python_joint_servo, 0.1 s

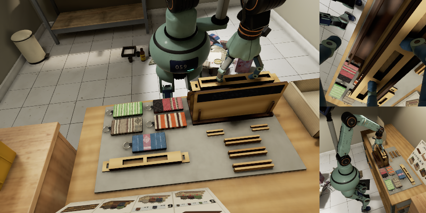R joints -16 12 113 -1 56 17, 370 111 181, -13 -1 -99, 99 -1 -13, 101, tips 0 -63 147, 48 27 146, -50 27 146. Torso joints 285. Base. Camera 845 -143 612, -65 -1 -76, 9 99 -8
arm.servo_j([-0.276, 0.210, 1.970, -0.015, 0.970, 0.297])
arm.gripper.move(0.101)
arm.move_thumb(0.000, -0.063, 0.147)
arm.move_index(0.048, 0.027, 0.146)
arm.move_middle(-0.050, 0.027, 0.146)
torso.move(0.285)
base.move(0.000, 0.000, 0.000)

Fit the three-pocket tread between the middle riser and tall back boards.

arm.servo_j([-0.281, 0.269, 1.988, -0.007, 0.888, 0.297])
arm.gripper.move(0.086)
arm.move_index(0.030, 0.025, 0.145)
arm.move_middle(-0.034, 0.025, 0.145)
